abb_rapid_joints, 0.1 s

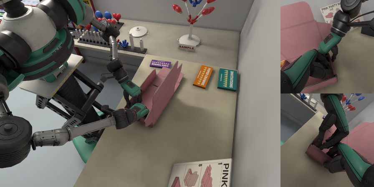R joints 90 35 -123 94 -58 20 130, 439 -27 44, 1 6 -100, 17 98 7, 6, tips 13 37 124, 21 57 125, 4 58 124, -12 57 121, -28 56 109. L joints 18 37 -52 122 11 -56 62, 396 -2 79, 4 -38 -92, -98 16 -11, 0, tips 14 -35 125, 21 -45 123, 4 -48 124, -12 -51 122, -27 -53 110. Torso joints 310. Base. Camera 670 -374 773, -30 53 -79, 92 37 -11
T_ROB_R: MoveAbsJ [90.1,34.6,-123.1,93.5,-58.3,19.9,129.7], vmax, fine, tool0;
T_ROB_R: g_MoveTo 5.8;
T_ROB_R: Set_thumb [13.5,36.8,123.6];
T_ROB_R: Set_index [20.9,57.2,124.8];
T_ROB_R: Set_middle [4.2,57.8,124.2];
T_ROB_R: Set_ring [-12.4,57.4,121.3];
T_ROB_R: Set_little [-27.8,56.5,109.3];
T_ROB_L: MoveAbsJ [18.0,36.6,-51.8,121.7,10.5,-56.5,61.8], vmax, fine, tool0;
T_ROB_L: g_MoveTo 0.0;
T_ROB_L: Set_thumb [14.1,-35.0,124.9];
T_ROB_L: Set_index [21.2,-44.6,123.2];
T_ROB_L: Set_middle [4.1,-47.7,124.4];
T_ROB_L: Set_ring [-12.3,-51.1,121.5];
T_ROB_L: Set_little [-27.5,-53.2,109.5];
Set_torso [309.7];
Set_base [0.0,0.0,0.0];

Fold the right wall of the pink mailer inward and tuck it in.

T_ROB_R: MoveAbsJ [90.6,34.0,-123.5,93.5,-58.6,19.7,130.1], vmax, fine, tool0;
T_ROB_R: g_MoveTo 0.0;
T_ROB_R: Set_thumb [15.4,56.5,116.7];
T_ROB_R: Set_index [20.8,49.5,122.1];
T_ROB_R: Set_middle [4.2,54.3,123.5];
T_ROB_R: Set_ring [-12.5,55.4,120.3];
T_ROB_R: Set_little [-27.6,55.5,109.3];
T_ROB_L: MoveAbsJ [18.3,35.9,-52.8,120.2,10.7,-57.2,61.0], vmax, fine, tool0;
T_ROB_L: Set_thumb [15.4,-37.7,124.9];
T_ROB_L: Set_index [21.1,-45.2,123.5];
T_ROB_L: Set_middle [3.7,-50.1,125.4];
T_ROB_L: Set_little [-27.4,-53.2,109.5];
Set_base [0.0,0.1,0.0];
